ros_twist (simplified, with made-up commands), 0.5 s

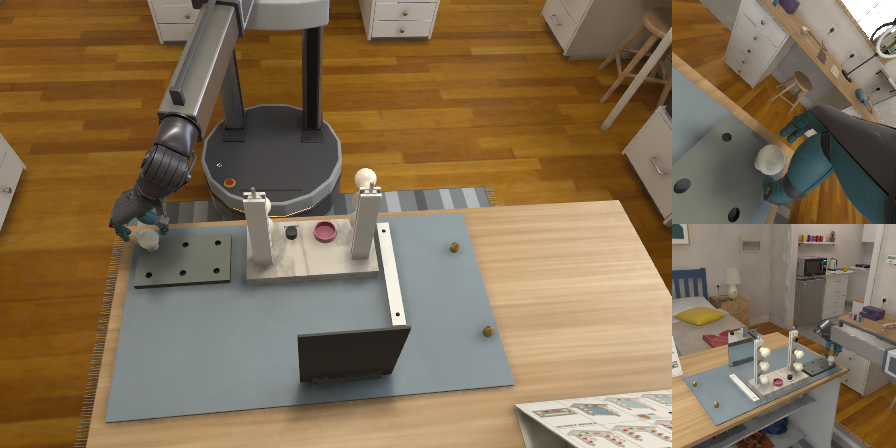R 836 -215 87, -6 6 -100, 6 -100 -6, 64, tips 15 7 122, 24 87 123, 6 86 123, -9 31 79, -18 32 70. Base. Camera 1414 148 973, -56 6 -83, 4 100 5

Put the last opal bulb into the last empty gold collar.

twist: {linear: {x: 0.001, y: 0.001, z: -0.038}, angular: {x: 0.00, y: 0.00, z: 0.00}}
gripper: {position: 0.049}
thumb: {thumb_x: 0.000, thumb_y: 0.010, thumb_z: 0.000}
index: {index_x: 0.000, index_y: -0.021, index_z: 0.000}
middle: {middle_x: 0.000, middle_y: -0.018, middle_z: 0.000}
ring: {ring_x: 0.000, ring_y: 0.000, ring_z: 0.000}
little: {little_x: 0.000, little_y: 0.000, little_z: 0.000}
cmd_vel: {linear: {x: 0.000, y: 0.000}, angular: {z: 0.000}}
